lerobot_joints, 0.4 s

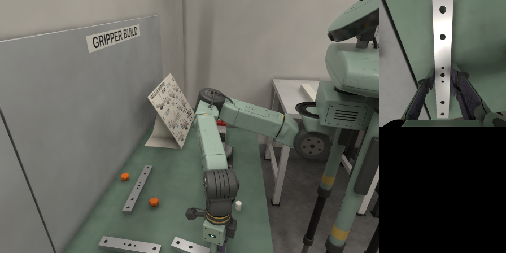R joints -2 106 -94 116 -78 80 118, 450 382 22, 0 0 -100, -4 -100 0, 32. Torso joints 609. Base. Camera 355 824 644, 31 -84 -45, -94 -35 -1
{"j1.pos": -1.6, "j2.pos": 105.6, "j3.pos": -93.7, "j4.pos": 115.6, "j5.pos": -77.5, "j6.pos": 79.9, "j7.pos": 117.9, "grip.pos": 26, "t1.pos": 609.5, "forward.pos": 0.0, "left.pos": 0.0, "turn_left.pos": 0.0}

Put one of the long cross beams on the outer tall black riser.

{"j1.pos": 2.6, "j2.pos": 108.4, "j3.pos": -88.8, "j4.pos": 117.4, "j5.pos": -73.2, "j6.pos": 82.5, "j7.pos": 115.4, "grip.pos": 17, "t1.pos": 609.6, "forward.pos": 0.1, "left.pos": 0.0, "turn_left.pos": 0.0}
